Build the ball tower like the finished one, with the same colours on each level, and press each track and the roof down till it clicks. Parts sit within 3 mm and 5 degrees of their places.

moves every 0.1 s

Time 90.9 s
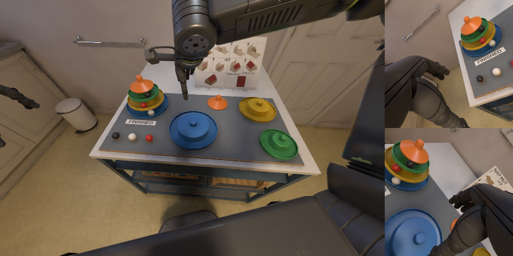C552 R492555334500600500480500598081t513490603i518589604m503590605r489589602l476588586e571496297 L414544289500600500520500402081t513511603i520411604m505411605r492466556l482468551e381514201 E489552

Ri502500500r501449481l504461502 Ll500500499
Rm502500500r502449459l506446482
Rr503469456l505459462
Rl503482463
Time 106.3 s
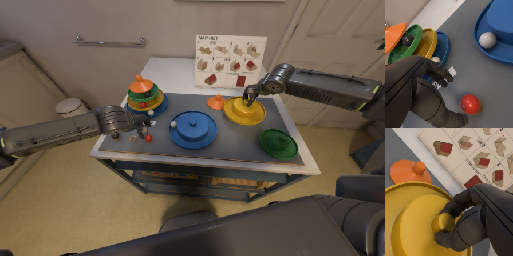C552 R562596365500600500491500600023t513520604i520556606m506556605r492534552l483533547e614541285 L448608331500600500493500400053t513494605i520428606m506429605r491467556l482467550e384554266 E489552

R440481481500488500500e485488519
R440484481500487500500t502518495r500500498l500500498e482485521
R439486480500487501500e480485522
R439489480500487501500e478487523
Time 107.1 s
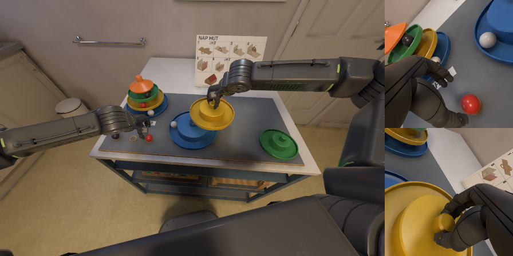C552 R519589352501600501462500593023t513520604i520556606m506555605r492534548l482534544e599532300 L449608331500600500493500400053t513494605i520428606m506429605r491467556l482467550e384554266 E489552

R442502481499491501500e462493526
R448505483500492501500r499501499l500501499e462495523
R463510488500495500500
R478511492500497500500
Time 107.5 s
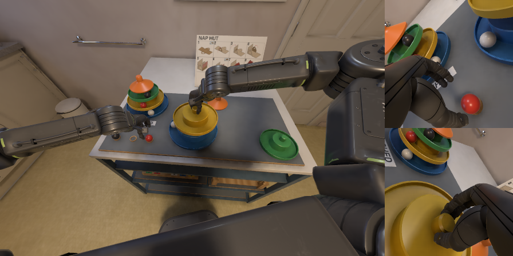C552 R502592347501600500454500589023t513520604i520556606m506555605r491535547l482535543e586531309 L449608331500600500493500400053t513494605i520428606m506429605r491467556l482467550e384554266 E489552

R491508496
hold
hold
hold
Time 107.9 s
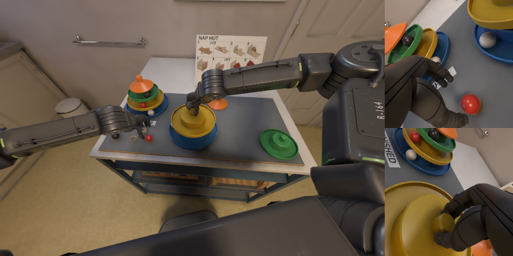C552 R501593347500600500454500589023t513520604i520556606m506555605r491535547l482535543e584532310 L449608331500600500493500400053t513494605i520428606m506429605r491467556l482467550e384554266 E489552

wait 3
R501500499
hold
hold
R501499499
hold
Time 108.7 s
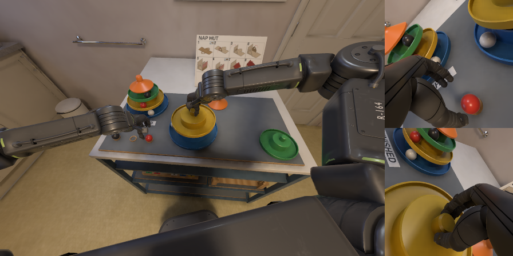C552 R501594347500600500454500589023t513520604i520556606m506555605r491535547l482535543e584532310 L449608331500600500493500400053t513494605i520428606m506429605r491467556l482467550e384554266 E489552

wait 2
R500501499 L501502499
R500502499 L501504499
R500504499500500501500 L500506499
R500505499 L500506499
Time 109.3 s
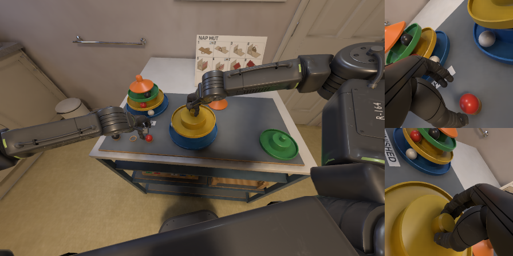C552 R501594347500600500454500589023t513520604i520556606m506555605r491535547l482535543e584532310 L449610331500600500493500400053t513494605i520428606m506429605r491467556l482467550e384554266 E489552

R500506499 L500506499
R500506499 L501506499
R501506498 L501506499
R501506498 L501506499
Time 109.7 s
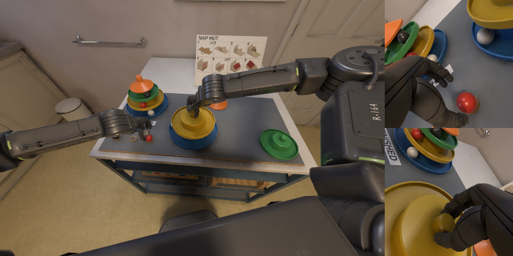C552 R501597347499600500454500589023t513520605i520556606m506555605r491535547l482535543e584534310 L449612331500600500493500400053t513494605i520428606m506429605r491467556l482467550e384556266 E489552

R501506499 L500506499
R500506499 L500506499
R500506499 L500506499
R500506499 L501506499
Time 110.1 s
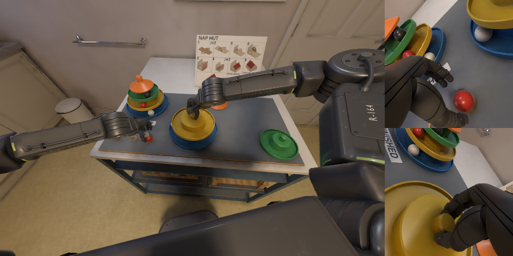C552 R501599347499600500454500589023t513520605i520556606m506555605r491535547l482535543e584535311 L449614331500600500493500400053t513494605i520428606m506429605r491467556l482467550e384557266 E489552

R500506499 L501506499
R500506499 L501506499
R500506498 L500506499
R501508499 L500507499
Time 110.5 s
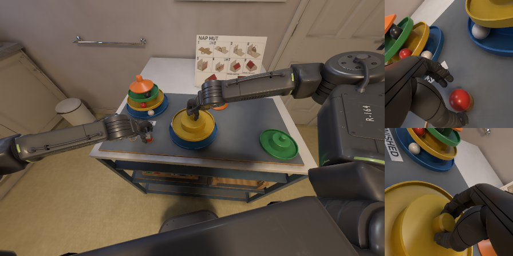C552 R501601347499600500454499589023t513520604i520556606m506555605r491535547l482535543e584536311 L449617331500600500493500400053t513494605i520428606m506429605r491467556l482467550e385558267 E489552

R501510499 L500507499
R501511499 L501507500
R501513499 L501506500
R501515499 L500506501
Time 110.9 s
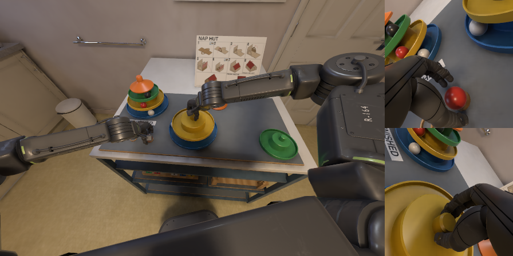C552 R501602348499600501454499589023t513520604i520556606m506555605r491535547l482535543e584537312 L449619332500600500493500400053t513494605i520428606m506429605r491467556l482467550e385560268 E489552

R500500500500500500500 L500499500
R501500500
hold
hold
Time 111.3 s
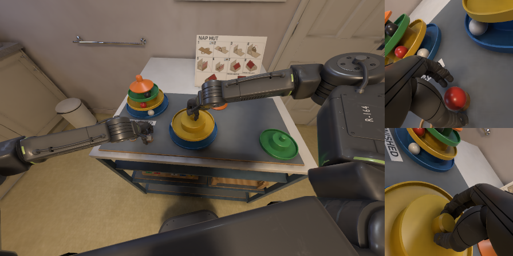C552 R501601347499600501454499589023t513519605i520555606m506554605r491535547l482535543e584537311 L449619331500600500493500400053t513494605i520428606m506429605r491467556l482467550e385560267 E489552

hold
hold
R501501498500500499500t501515497i499492498m499494498r500501500 L500503500t500498500i500502500m500503500
R501500498t500505499i500497499m500498499 L500505500t500492500i500508500m500508500
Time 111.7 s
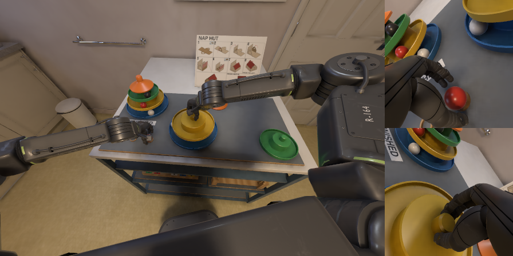C552 R501601347499600501454499589023t513520605i520556606m505555605r491535547l482535543e584537311 L449620331500600500493500400051t513493605i520429606m505430605r491467556l482467550e385560267 E489552

Rt500499500i500501500m500501500r500499500 L500505499t500489500i500511500m500512500
R501499498t500498500r500499500 L500501499t500489500i500511500m500512500
R501492498t500498500i499502500m500502500 L501493499t500490500i500508500m500507500
R502484498t500498500i500502500m500502500 L502484500t500497500i500506500m500505500
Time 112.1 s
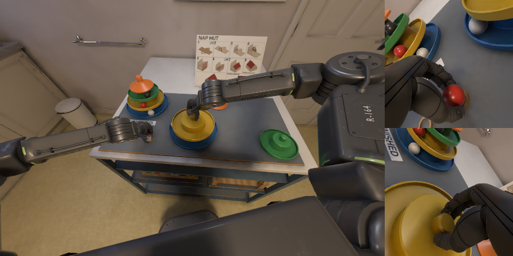C552 R501600347500600501454499589028t513517605i520558606m506557606r491535547l482535543e584536311 L449619331500600500493500400030t513483605i520440606m506441606r491467556l482467550e385560266 E489552

R508476498500501500500t500495500i500507500m500507500r500500501l500500501 L511473505500502500500t500499499i499502499m500501499
R517473498500502500500t500490500i500513499m500512500l501498502 L521465511500504500500t501494499i499504499m500504499r500499498l501500499
R534476497500505500500t500493500i499511499m500510500r500499505l500498504e528490481 L534463519500506500500t501491498r500500497l501500498e521482528
R550482496500508500500t500496500i499505500r500499504l500499503e539495473 L543464525500508500500t501490498i500504499m500504499e529482535
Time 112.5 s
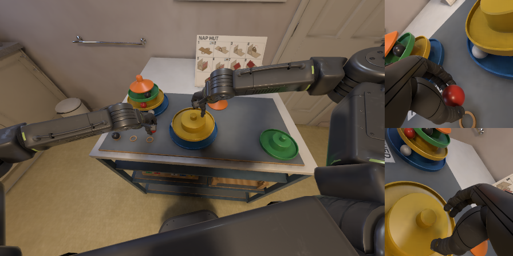C552 R509591346500600501457499590047t513510605i520570605m506568606r492534550l482533546e590533307 L457608336500600500488500401029t513483605i520441605m506442605r491466554l482467549e389556272 E489552

R562488494499511500500l500500502e546501466 L549468528500508500500i500505499m500505499r500500498l501500498e536484539
R566493492499513500500r500500502l500500501e547508461 L552473529500509500500r500500498l501500498e541488536
R567496490499514500500i500499500l500500501e546513457 L550482527501507500500r500500498e541493533
R567498488500515499500r500500502e542516455 L544492524501506499500e538498528
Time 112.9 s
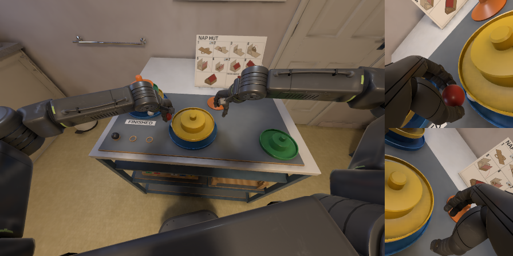C552 R531589344499600500472500596047t513509605i520569606m506569606r492534553l481533547e606535294 L474599346500600499479499402028t513482604i520441605m506442606r492467552l483467547e401551284 E489552

R567500487500516499500r500500502l501500501 L530503517501504499500r500500498l500500498
R566501486500517499500l501500501 L517510510
R565502484499517499500r500500502l501500501 L506510503
R565503483499517499500l500500501 L501505500r500499498l500499499
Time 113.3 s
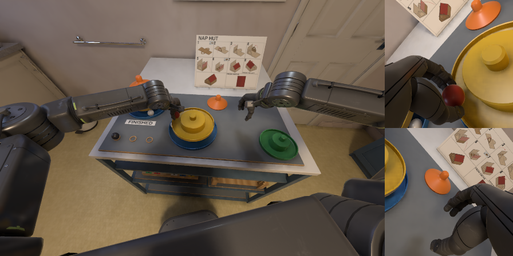C552 R555589339499600500491500600047t513509605i520569606m506569606r492534555l482533548e619543275 L481602350500600500476500403028t513482604i521441605m506443606r492467550l482467545e409552289 E489552

R565504481499517499500l500500502
R565506480499517499500
R565507478500516499500e510530442
R563510477500514499500e506524442 Lr500499499l500499499
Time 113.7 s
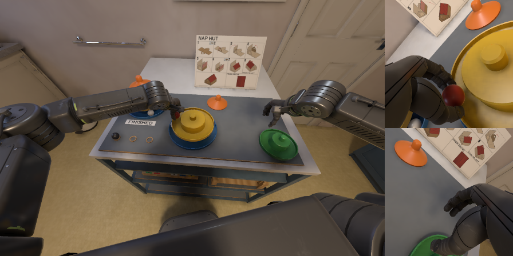C552 R578592332499600500511500599047t513509605i520569606m506569606r492534556l482533550e625553255 L481603350500600500476500403028t513482604i520441605m506443606r492466549l482466544e409553289 E489552

R560512476500512499500e502515444
R555514477499511498500e500508450
R541515481499508498500e498504464
R525514488500505499500
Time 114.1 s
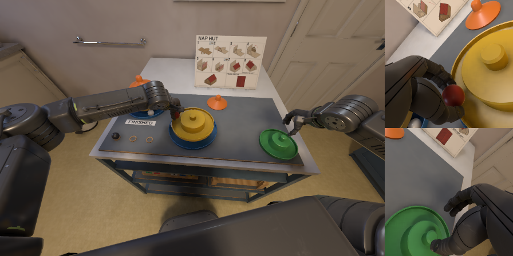C552 R595597325500600499523500597047t513509605i520569606m506569606r492534556l482533550e626558237 L481602351500600500476500403028t513482604i521441605m506443606r492465548l482465543e409553290 E489552

R512510494
hold
hold
R499499498
hold
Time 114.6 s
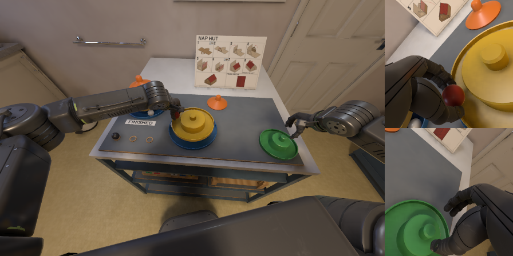C552 R597599324500600500524500597047t513509605i520569606m506569606r492534556l482533550e625558233 L481603350500600500476500403028t513482604i520441605m506443606r492465548l482465543e409553289 E489552

R499500499 L500500499
R498506499 L500505499
R498514499 L500510499
R498523499 L500514499
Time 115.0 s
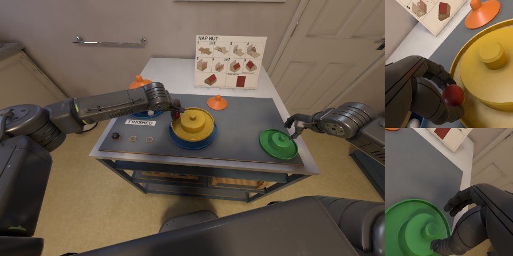C552 R597601324500600500524500597047t513509605i520569606m506569606r492534556l482533550e625558234 L481604351500600500476500403028t513482604i521441605m506443606r492465548l482465543e409554290 E489552

R498528499 L500514499
R498525499 L500512499
R499518498 L500508499
R500510498 L500504498
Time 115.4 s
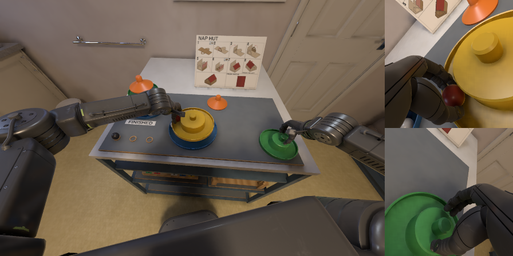C552 R597610324500600500524500597047t513509605i520569606m506569606r492534556l482533550e625557234 L481609351500600500476500403028t513482604i520441605m506443606r492465548l482465543e410556290 E489552

hold
hold
R499499499
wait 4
R498498499
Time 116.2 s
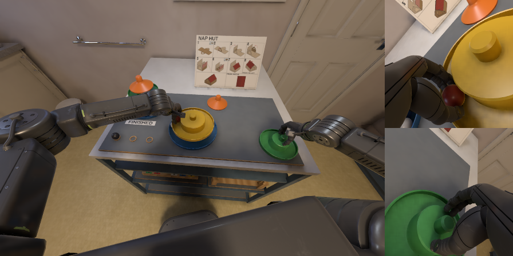C552 R597611324500600500524500597047t513509605i520569606m506569606r492534556l482533550e625557234 L481609350500600500476500403028t513482604i520441605m506443606r492465548l482465543e410557290 E489552

hold
hold
hold
R500500500t500503500i500497500m500497500 L499499499t500494499i499503499m500504498r500499500
R501501500t500508500i500492500m500491500 L499498499t500498500i500501500m500501500
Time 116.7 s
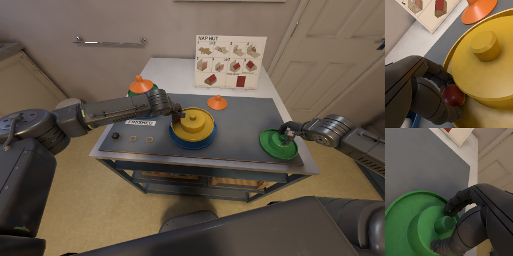C552 R596611324500600500524500597046t513510605i520569606m506569606r492534556l482533550e626557235 L481609350500600500476500403028t513483604i520441605m506443605r492465548l482465543e410557290 E489552

Rt500512500i500488500m500488500 Lt500501500i500499500m500499500r500501500
Rt500512500i500487500m500487500 L499497499t500501500i500498500m500498500r500501500
R499500499t500511500i500493500m500494500 L499492499t500502500i500498500m500498500
R499498499t500504500i500494500m500494500e500503500 L498485499t500502500i500497500m500497500
